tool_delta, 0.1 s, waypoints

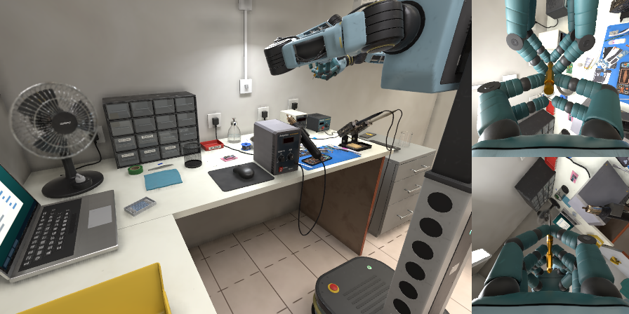R 381 76 1187, -92 35 -20, 39 67 -63, 0, tips 19 -6 130, 19 4 129, -19 9 131, -19 -11 131. L 355 64 1159, -9 71 70, 39 67 -63, 7, tips 19 11 110, 19 -13 110, -19 -10 109, -19 10 109. Base. Camera 1214, -1 39 92, 100 2 0

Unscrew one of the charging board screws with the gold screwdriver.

R500500500499500499500t500510495i500486493m500481490r500520490 L501500500500501500502t500501498i500500498m500504500r500496500 B500500500
